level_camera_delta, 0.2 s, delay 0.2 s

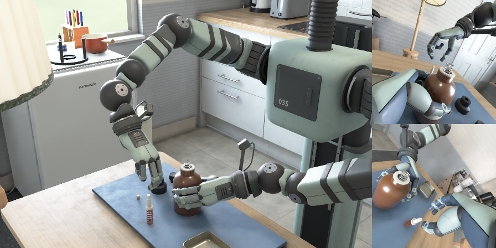R -84 491 803, 1 100 -1, 61 -1 -79, 26, tips 13 20 104, 20 59 105, 6 58 106, -8 34 55. L 4 544 860, -70 35 63, 67 0 75, 60, tips 13 -5 105, 18 -77 105, 4 -77 105, -10 -77 102. Base. Camera 1417, 0 40 91, 100 0 0

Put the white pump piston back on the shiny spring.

R499516500500501500499t500500500i500499500m500500500r500501499 L500500500500500500485t501467495i500516500m500510499r500505500 B500500500
